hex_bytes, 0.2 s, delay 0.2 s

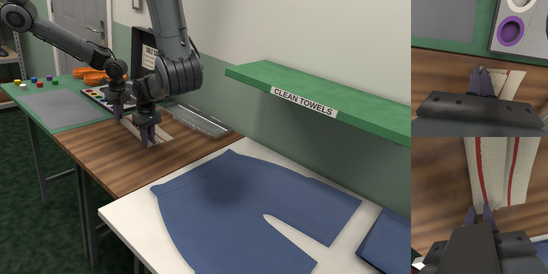R -148 579 959, 6 100 6, 70 -9 71, 19. L -304 588 1138, 1 100 0, 71 -1 71, 4. Base. Camera 1426, 6 49 87, 99 -12 0

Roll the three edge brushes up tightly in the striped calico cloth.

7F87F8827800800800988800800800800800800F96800800800
